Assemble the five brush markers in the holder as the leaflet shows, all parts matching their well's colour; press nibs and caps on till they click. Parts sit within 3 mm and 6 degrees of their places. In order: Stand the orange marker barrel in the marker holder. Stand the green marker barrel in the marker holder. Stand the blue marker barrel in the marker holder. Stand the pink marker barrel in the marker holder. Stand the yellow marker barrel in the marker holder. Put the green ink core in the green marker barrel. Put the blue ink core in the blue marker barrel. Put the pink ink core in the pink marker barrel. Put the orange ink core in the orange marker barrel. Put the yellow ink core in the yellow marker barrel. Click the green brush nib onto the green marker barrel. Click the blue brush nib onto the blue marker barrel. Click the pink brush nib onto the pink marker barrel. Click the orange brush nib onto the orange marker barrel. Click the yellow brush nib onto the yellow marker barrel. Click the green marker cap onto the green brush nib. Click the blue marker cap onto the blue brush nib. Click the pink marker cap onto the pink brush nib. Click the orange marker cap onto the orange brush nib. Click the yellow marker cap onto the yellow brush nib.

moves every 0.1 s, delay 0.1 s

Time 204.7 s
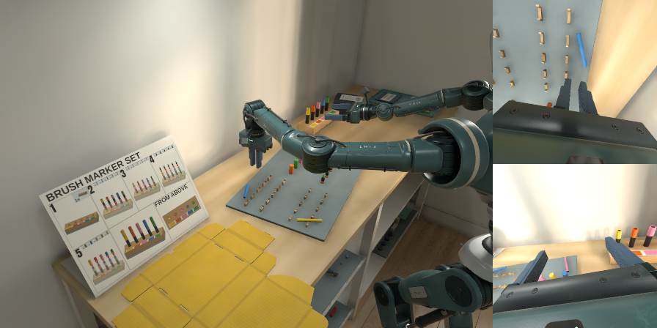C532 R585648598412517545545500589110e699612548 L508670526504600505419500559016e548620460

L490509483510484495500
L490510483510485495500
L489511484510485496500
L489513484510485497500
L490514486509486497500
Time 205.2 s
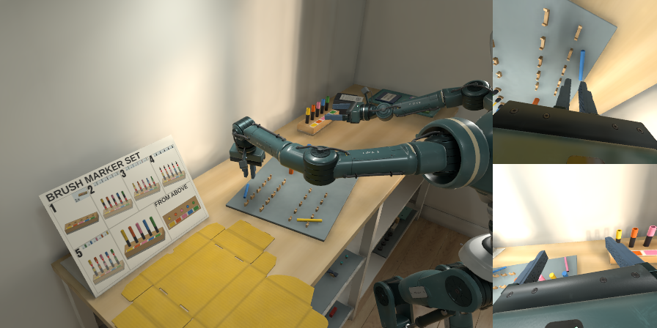C532 R585648598412517545545500589110e699612548 L502676517508596525405500533016e547620446

L492512489507490498500
L494509492505493499500
L498505496
hold
hold
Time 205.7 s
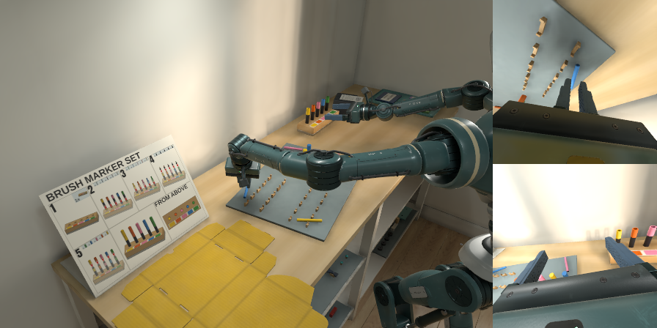C532 R585648598412517545545500589110e699612548 L499681511506593537401500516016e547618438

hold
hold
L499507500
L499515499
L500522498
L500524497
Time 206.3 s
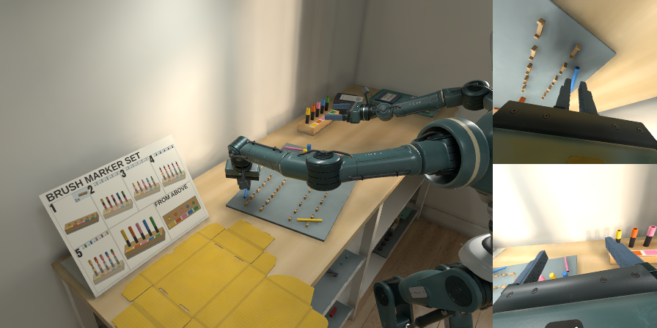C532 R585648598412517545546500589110e699612548 L499683511506593537401500516016e547619438

L500519498
L500511500
hold
L500501500
L500500500500500500484
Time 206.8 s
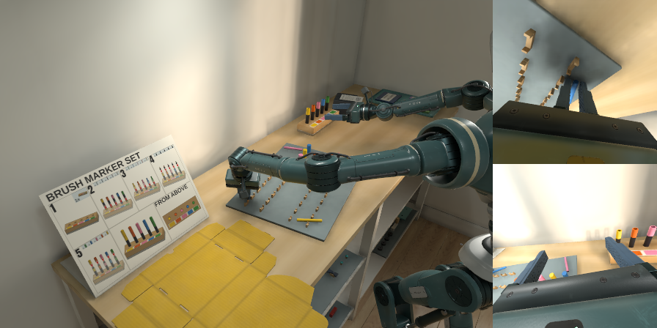C532 R585648598412517545545500589110e699612548 L499692511506593537401500516016e547621440

hold
hold
hold
hold
L500497500
L500493500
